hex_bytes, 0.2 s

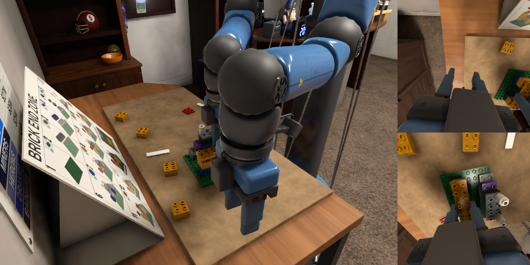R 42 369 513, 0 100 0, -40 0 92, 31. L 55 337 282, 0 100 0, -36 0 93, 43. Base. Camera 446, -2 54 84, 100 4 0

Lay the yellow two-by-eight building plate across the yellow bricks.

7E87F882A800800800FFF800800800800800800899800800800
